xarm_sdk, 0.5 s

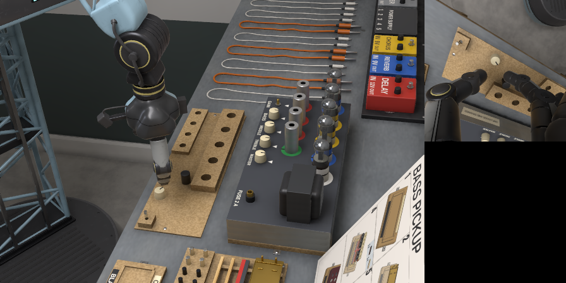R 661 77 67, 0 1 -100, -86 51 0, 27, tips 0 -26 175, 30 124 157, 0 24 178, -30 120 161. Camera 1507 -495 867, -62 52 -59, 68 73 -7
arm.set_servo_cartesian([661.1, 76.7, 67.4, 179.9, 0.4, -120.7])
arm.set_gripper_position(153)
arm.move_thumb(0.0, -26.3, 175.5)
arm.move_index(30.3, 123.8, 157.5)
arm.move_middle(0.0, 24.5, 178.0)
arm.move_ring(-30.3, 120.5, 160.7)

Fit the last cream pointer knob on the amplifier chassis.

arm.set_servo_cartesian([656.4, 67.2, 47.0, 180.2, -0.1, -121.3])
arm.set_gripper_position(155)
arm.move_thumb(0.0, -26.5, 175.4)
arm.move_index(30.3, 124.2, 157.1)
arm.move_middle(0.0, 24.1, 178.0)
arm.move_ring(-30.3, 126.2, 156.2)
